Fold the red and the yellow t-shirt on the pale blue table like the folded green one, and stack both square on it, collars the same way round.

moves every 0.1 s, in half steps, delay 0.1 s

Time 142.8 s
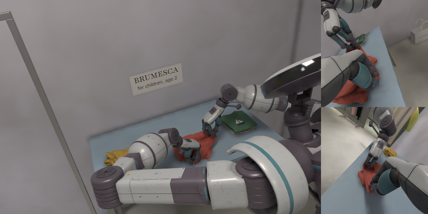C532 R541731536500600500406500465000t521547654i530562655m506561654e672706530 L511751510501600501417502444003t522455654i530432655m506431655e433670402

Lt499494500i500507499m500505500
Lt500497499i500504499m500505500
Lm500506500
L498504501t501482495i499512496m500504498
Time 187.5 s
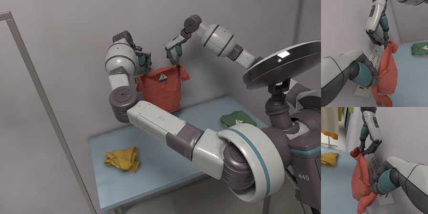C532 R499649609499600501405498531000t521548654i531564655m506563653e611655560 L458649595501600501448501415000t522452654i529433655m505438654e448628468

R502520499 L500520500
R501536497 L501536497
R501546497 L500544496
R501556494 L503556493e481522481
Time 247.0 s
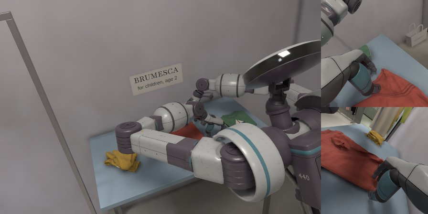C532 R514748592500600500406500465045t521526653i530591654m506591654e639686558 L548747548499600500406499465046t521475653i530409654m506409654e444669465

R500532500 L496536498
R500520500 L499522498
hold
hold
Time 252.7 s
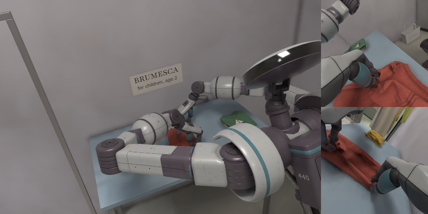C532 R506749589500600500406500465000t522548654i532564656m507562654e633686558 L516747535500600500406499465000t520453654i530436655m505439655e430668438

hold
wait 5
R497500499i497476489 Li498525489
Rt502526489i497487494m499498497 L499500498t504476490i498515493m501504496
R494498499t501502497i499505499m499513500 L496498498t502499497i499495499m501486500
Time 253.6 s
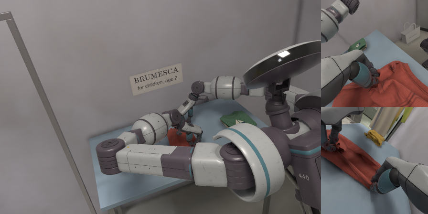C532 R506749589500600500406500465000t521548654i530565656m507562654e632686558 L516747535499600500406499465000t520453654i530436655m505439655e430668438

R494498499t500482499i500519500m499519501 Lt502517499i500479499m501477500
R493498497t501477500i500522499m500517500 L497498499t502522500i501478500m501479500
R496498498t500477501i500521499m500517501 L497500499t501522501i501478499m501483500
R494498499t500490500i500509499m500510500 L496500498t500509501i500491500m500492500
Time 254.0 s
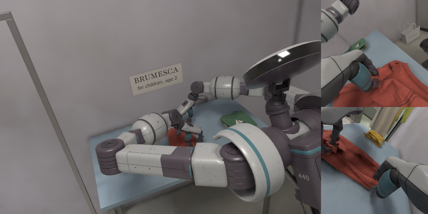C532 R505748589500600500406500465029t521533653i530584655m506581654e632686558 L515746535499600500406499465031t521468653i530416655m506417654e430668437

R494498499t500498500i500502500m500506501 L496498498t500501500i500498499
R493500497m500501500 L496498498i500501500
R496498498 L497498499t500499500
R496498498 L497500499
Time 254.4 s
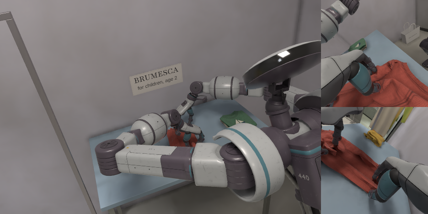C532 R504748588500600500406500465041t521527653i530589655m506589655e631686558 L515746534499600500406499465041t521473653i530411654m506411654e429668437

R494498499 L497498499t500499500i500499500
R494500499 L497498499t500495500i500502500m500501500
R494500499 L497498499t501491499i500504500m500503500
L497500499t500501500i500501500m500501500
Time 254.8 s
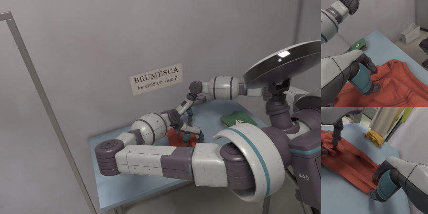C532 R503748588500600500406500465041t522527653i530588655m506589654e630686558 L514746534499600500406499465038t521470653i530412654m506412654e429668436

Lm500499500
hold
Lm500499500
hold
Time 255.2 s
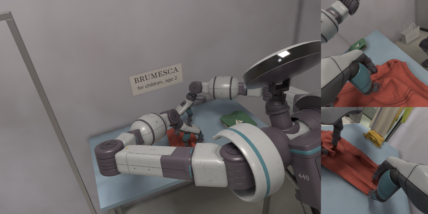C532 R503748588500600500406500465041t522527653i530588655m506589654e630686558 L514746534499600500406499465040t521472653i530412654m506412654e429668436

hold
R490498495 L493500497
R480498491 L487498494
R468494487e474492500 L477492491
R466490488e472488501 L473486491
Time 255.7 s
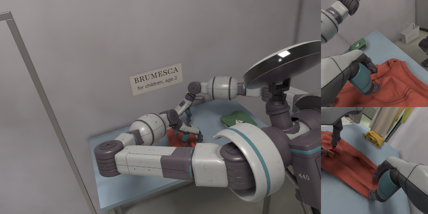C532 R499747586500600500406500465041t522527653i530588655m506589654e627685558 L511745533499600500406499465040t521472653i530412654m506412654e429667434

R471476492 L472472494
R481466496 L479458497e492478484
R487454499 L484444501e493468490
R493452500 L487440501
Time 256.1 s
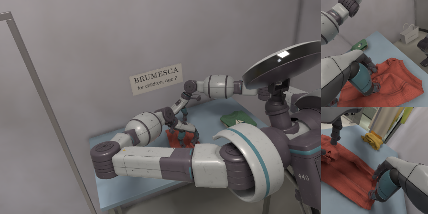C532 R495741585501600500406500465041t522527653i530588655m506589654e623682558 L507737532500600500406500465040t521472653i530412654m506412654e427663430

R496460500 L492448503
R497470502 L497464502
R498484501 L499482503
hold
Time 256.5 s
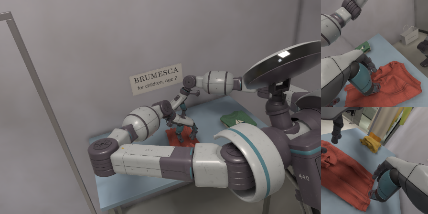C532 R494734585500600500406500465041t522527653i530588655m506589654e622679559 L506729533499600500406499465040t521472653i530412654m506412654e426660430

hold
hold
R504496502500504500500t500498500i500502500m500502500 L494496502500496500500t500502500i500497500m500498500
R508494505498510501500t500496500i500504500m500504500 L486492504499492498500t500505500i500495500m500496500
R514490507498516501500 L474486507499488498500m500496500
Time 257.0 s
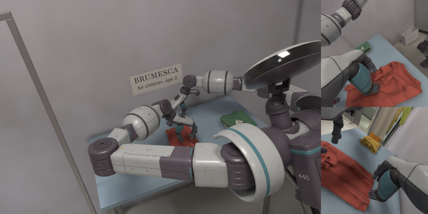C532 R494734586501600500406500467042t521527653i530589655m506589654e624679559 L505729533499600500407499464042t521473653i530411654m506411654e426660429

R520490509497522499500e535486506 L466484510499484498500
R524486511497528499500 L458482516497478499500
R525486513497530499500 L454482518497474499500
R524488511497532502500 L456484521497474499500e496484486
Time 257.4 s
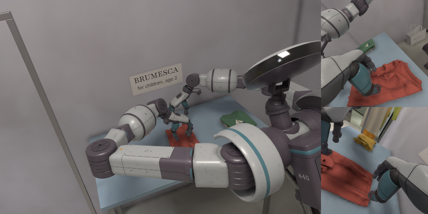C532 R498732587501600498401500483048t521524653i530592655m506592654e632676560 L498725535501600498412500452049t521477653i530407654m506407654e425659426

R525490513497532502500 L458486523499474498500e497484488
R524494511497532499500 L461488525499476498500e498488494
R521494510497532499500 L462490527497476499500e498492494
R517496508497532499500 L465494530497474499500e500492504
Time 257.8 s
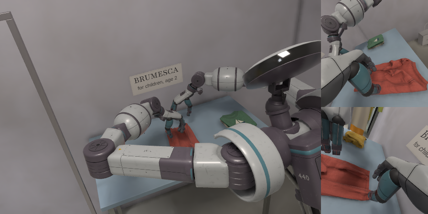C532 R503730590500600496400500506048t521524653i530592655m506592654e639673561 L490722540503600497422500437049t521477653i530407654m506407654e425656424

R514496507497532502500 L470496534499474498500e500492504
R513500506496530500500 L475498535499474498500
R512496507498530501500 L476498537499474498500
R508500505498530501500 L478502540499472498500
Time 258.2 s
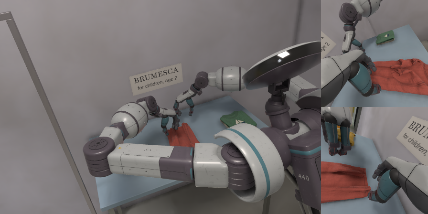C532 R506729591498600493404500528048t521524653i530592655m506593654e644672561 L484721547505600496435500424049t521477653i530407654m506407654e425655426

R507504503497528502500e516492499 L478506543499468498500
R507508503497528502500 L480508546499468498500
R508510505497528502500 L482510550501468497500
R507514503497526502500 L485518550501468497500e507494526
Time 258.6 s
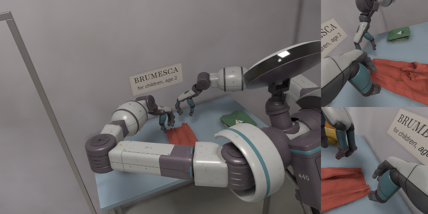C532 R507730592495600492412500547048t521524653i530592655m506593654e647671561 L479723556508600495453500412049t521477653i530407654m506407654e426654430

R505514504498526501500 L484520553501468497500
R504516502498528501500 L486520552499468498500
R503518501497528502500 L488524551499468498500
R503518501497526502500 L491528549502468499500
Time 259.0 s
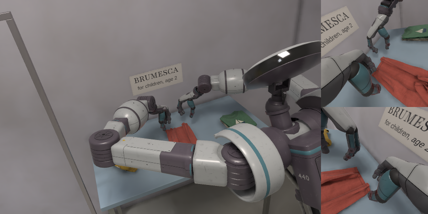C532 R508733592492599491423500563048t521524653i530592655m506593654e648674560 L476727566512599496474499403049t521477653i530407654m506407654e429654437

R503522501498526501500 L494532547502468499500e514500536
R499526498498524501500 L499538543500470500500e516502540
R492528495500520500500 L504542543500474500500e518508543
R486530493500516500500 L511554538500478500500e519518540
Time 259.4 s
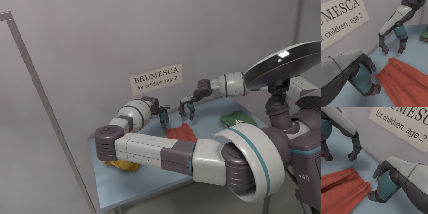C532 R508738592489599490435500576048t521524653i530592655m506593654e646677560 L475733576514599499496499400049t521477653i530407654m506407654e432655445

R484532489500512500500 L516554535503480501500e518522536
R486528493500510500500 L514546525501486502500e515520526
R491520494502506499500 L511534514501490502500e510516520
R494510494 L507516507
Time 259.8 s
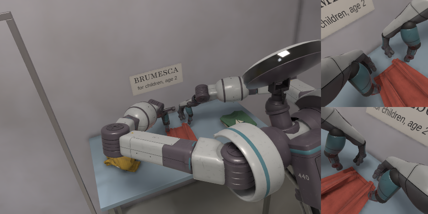C532 R505743591489599491442501581048t521524653i530592655m506593654e643680559 L478743582514599500508499400049t521477653i530407654m506407654e435659452

L504506502
hold
hold
R499516503497500499500 L501514502497500499500
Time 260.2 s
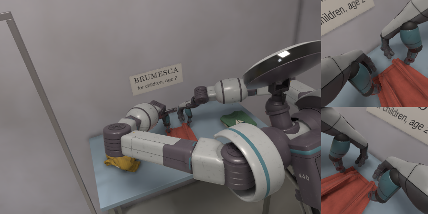C532 R505744590489599492442500582048t521524653i530592655m506593654e642680559 L478744583513599501509500400049t521477653i530407654m506407654e435659452

R498530504495500496500e487504499 L499526503494500499500
R496540505492500495500e483506499 L500536504493500500500
R495534508495500496500 L499532506493500500500
R497524502 L501522502
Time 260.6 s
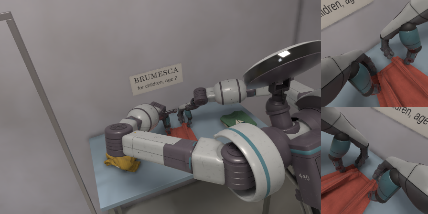C532 R504750591491599488442505582048t521524653i530592655m506593654e639682559 L478749584514599498510496401049t521477653i530407654m506407654e437662455

hold
Lm500498501
hold
hold
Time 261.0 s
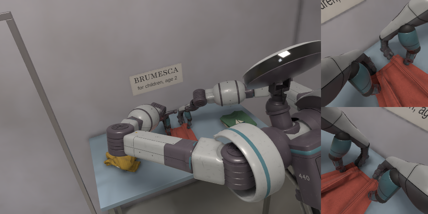C532 R504752591492599488442505582048t521524653i530592655m506592654e639682559 L478750584514599497509495401049t521477653i530407654m506408654e437662455

hold
R500502500t500505500i500496500m500497500 L501506497t500496500i500502500m500502501
R502502499t500506500i500495500m500496500 L500506496t500495500i500504500m500504500
R502502496t500506500i500495500 L500506493
R504502495t500505500i500495500m500496500 L500506493t500496500i500504500m500504500
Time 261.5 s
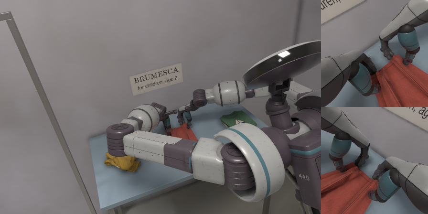C532 R504752591492599488442505582041t522528653i530589655m506589654e639682559 L478750583514599497509496401044t521474653i530410654m506410654e437662455

R504502495t500504500i500495500m500496501 L500506493t500497500i500504500m500504501
R502502496t500504500i500495500m500496501 L500504493t500497500
R502502496t500504500i500495500m500496500 L500506493t500497500i500504500m500504500
R502502496t500504500i500495500m500495500 L500506493t500497500i500504500m500504500
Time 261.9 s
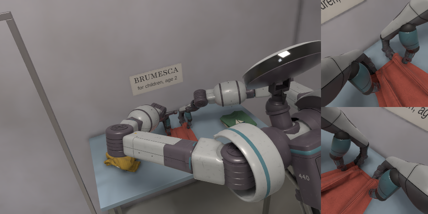C532 R505752590492599488442505581031t522532653i530583655m506585655e640683559 L478750582514599497509495401036t521470653i530414654m506414654e436662454

R502502496t500504500i500495500m500495500 L500506493t500497500m500504500
R502502496t500505500i500495500m500495500 L500504493t500497500i500504500
R502502496t500505500i500495500m500495500 L501504494t500497500i500504500m500503500
R502502496t499505500i500494500m500495500 L501504494t500497500m500503500
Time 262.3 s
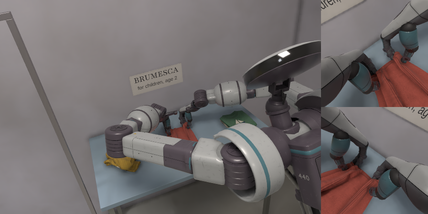C532 R506752589492599488442505581020t522537654i530577655m506579654e641683559 L478751581514599497509495401028t522466653i530418654m506418654e436662453

R502502496t499505500i500494500m500495500 L500504493t500497500i500504500m500503500
R504502495t500505500i500494500m500495500 L500504493t500497500i500504500m500503501
Rt500506500i500494500m500495500 L500504493t500497500i500504500m500503501
R503502498t500506499i500494499m500495500 L500504493t500497500i500504500m500503501
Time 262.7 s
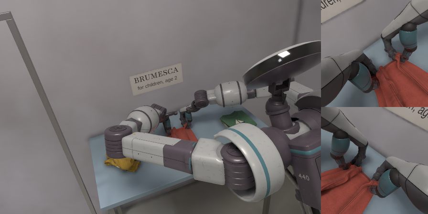C532 R506752588492599488442505581009t522542654i530570655m506573654e642683559 L479751580514599496509495401020t522462653i530423654m506421654e436662452

R503502498t500506499i500493499m500495500 L500506493i500504500m500504500
R504502495t500507499i500493499m500495500 L500506493t500497500i500504500m500504500
R502502496t500501500m500495500 L500506493i500505500m500504500
R502502496i500498499m500494499 L501504494t499498501i500505500m500504501
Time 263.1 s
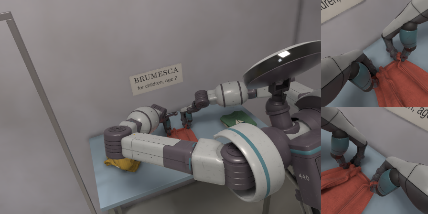C532 R507752587492599488442505582003t522544654i530567656m506569655e643683559 L479751579514599496509495401012t522459653i530427655m506426654e435662451

Rm500494499 Lt499498501i500506500m500504501
Rm500494499 Lt500497500i500506499m500504500
Rt501516495i499489497m500497498 L499506498t500495500i500507500m500505500
Rt502528490i499481493m501494496 Lt500494500i500506500m500505500
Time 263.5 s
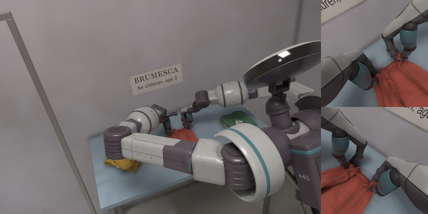C532 R507752587492599488442505582001t522543654i530567655m505564655e643683559 L479751578514599496509495401005t521457653i530432655m506431655e435662451

Rt504537484i499475489m501491494 Li500507499m500505500
Lt500499499i500505498m500506499
Rt504535485 Lm500506499
R500502500 Lt501483495i499512496m500504498
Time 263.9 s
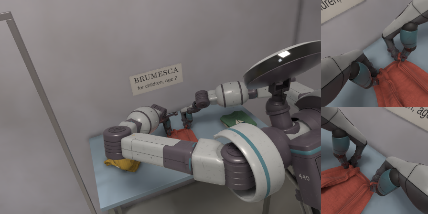C532 R507752587492599488442505582000t521546654i529565655m505563653e643683559 L479750578514599496509495401002t521458654i530436655m506435655e435662451

Lt503469490i499517493m500507496
Lt504459484i498523489m501509494
Ri500475489
Li495524489
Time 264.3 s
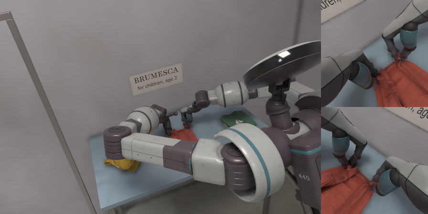C532 R507752587492599488442505582000t521546654i529565655m505563653e643683559 L479750578514599496510495401000t522456654i532436655m506436654e435662451

hold
Rt504535485m501491496
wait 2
R500494500t504536485 L499500498
R501486497m501491495 L500490496e497486495
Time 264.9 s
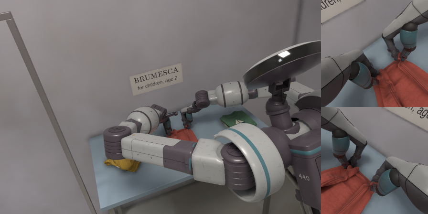C532 R507751587492599488442505582000t521546654i529565655m505562654e643683559 L479750578514599496509495401000t521456654i530436655m506436654e435662451

R500470493 L500474493
R501458487e506476506 L501458487
R504450481i499474488e509472506 L505452478
R508450471e510474505 L506450472
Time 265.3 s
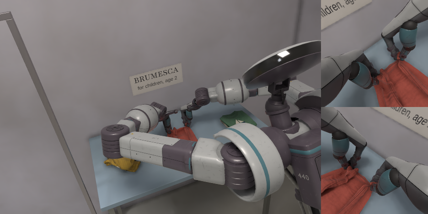C532 R508744584492599488442505582000t521546654i529565656m505562653e644679560 L480744576514599496510495401000t521456654i530436655m506436654e433657448

R508450464e512478504 L509450466
R509454459e512480504 L512454459
R510460453497500499500e511484502 L511458455
R511462450e513484501 L513464451
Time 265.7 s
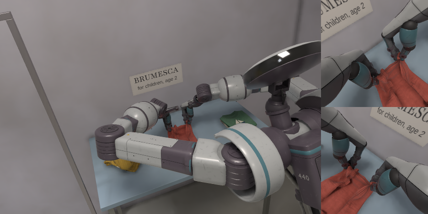C532 R510735576492599488442505582000t521547654i531565656m505562653e647675560 L482734568514599497510495401000t521456654i530436655m506436654e430653441

R513466446e513486501 L513468446
R512472445e510488501 L514472444
R512476442e510492501 L515476443
R512478442e507492500 L515478443
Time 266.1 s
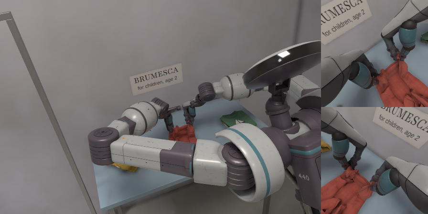C532 R512728565491599488443505582000t521547654i531565656m505562653e650673560 L484728556514599497510496401000t521456654i530436655m506436654e427650431

R513486439e506496501 L516488440
R513492439e504498500 L514492441
R515498438e502502499 L515498438
R513498439e502502499 L516498440
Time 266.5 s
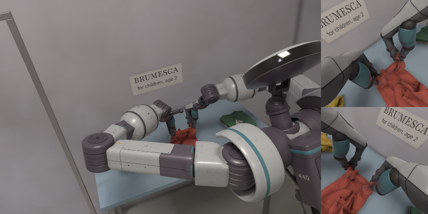C532 R516726553492599488443505582000t521547654i531565656m505562653e651672560 L487726544514599497510496401000t521456654i530436655m506436654e424649422

R513502439e497506499 L517502439
R513502439e497506499 L516502440
R515512438e496512498 L516512440
R514520441e496516498 L516522440
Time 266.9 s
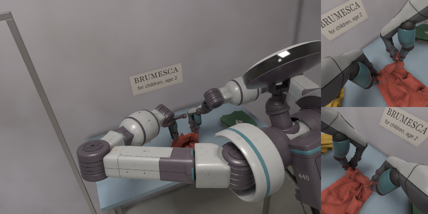C532 R519727540491599488442505582000t521547654i531565656m505562653e651674560 L491727532514599497510495401000t521456654i530436655m506436654e423650412

R511534447e493522497 L513532446
R509540456 L511538457
R507542467 L508542468
R505544478 L506544477
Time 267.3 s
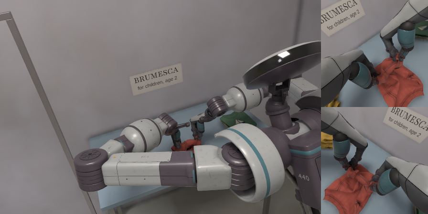C532 R521734531492599488442505582000t521547654i531565656m505562653e650679559 L493734522514599496510495401000t521456654i530436655m506436654e422654406

R503538486 L503538486
R502530492 L502528492
R501516497 L500516496
R502506499
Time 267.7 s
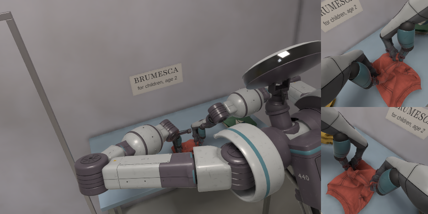C532 R521740529492599487442506582000t521547654i531565656m505562653e650683558 L493740520514599496510495401000t521456654i530436655m506436654e422657405

L500500500
hold
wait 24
R501504497 L503506493e500494500
R501508494 L506510487
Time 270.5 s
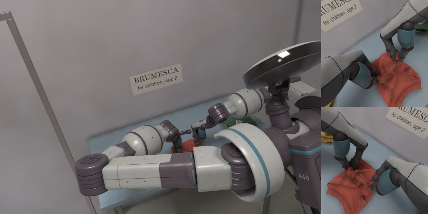C532 R521740529492599487442506582000t521547654i531565656m505562653e650684558 L493740520514599496510495401000t521456654i530436655m506436654e422656405

R502512492e497500499 L508512483
R502512492 L506512484
R502510492 L506512484
R503510493 L507512486
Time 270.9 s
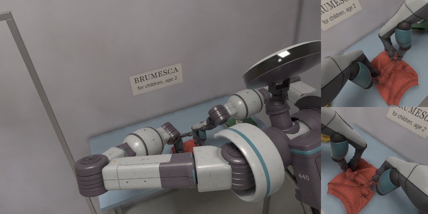C532 R522742527492599487442506582000t521547654i531565656m505562653e650684558 L495743517514599496510495401000t521456654i530436655m506436654e422657403

R502506496 L505506492
hold
L500500500
hold
